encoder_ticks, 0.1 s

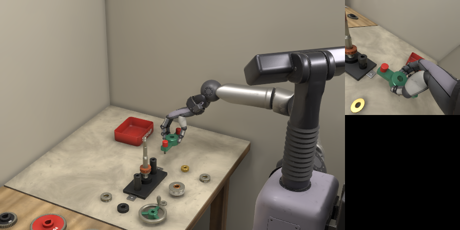R joints 132 79 45 87 -62 -48 5, 530 -357 926, 0 39 -92, 100 -1 0, 37, tips 12 15 105, 18 65 105, 3 65 105, -11 58 103. Torso joints 691. Base. Camera -145 1009 1848, 39 -79 -48, -89 -45 1
3548,2943,2558,3034,1341,1499,2100,37,12,15,105,18,65,105,3,65,105,-11,58,103,691,0,0,2048

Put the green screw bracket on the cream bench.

3449,2951,2596,3030,1348,1555,2066,22,16,49,92,17,42,99,4,53,102,-11,58,102,691,0,0,2048
